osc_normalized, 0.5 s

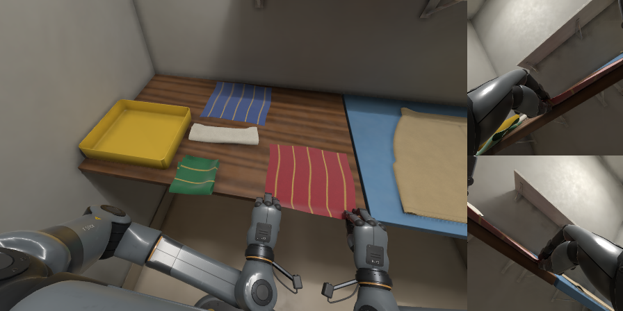R 409 -240 19, 85 0 -53, 53 1 85, 0, tips 15 36 124, 24 50 125, 6 50 125, -14 43 56. L 410 -32 18, 84 0 -55, -55 -2 -83, 0, tips 16 -39 124, 24 -51 125, 6 -47 125, -14 -43 56. Base. Head 11 50. Camera 125 15 547, 62 13 -77, 20 -98 0

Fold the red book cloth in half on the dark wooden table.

[0.058, -0.006, 0.076, 0.000, 0.130, -0.013, 1.00, 0.000, 0.000, 0.000, 0.000, 0.000, 0.000, 0.000, 0.000, 0.000, 0.000, 0.000, 0.000, 0.062, 0.001, 0.080, -0.002, 0.129, -0.009, 0.99, 0.000, 0.000, 0.000, 0.000, 0.000, 0.000, 0.000, 0.000, 0.000, 0.000, 0.000, 0.000, 0.000, 0.000, 0.000, 0.000, 0.000]
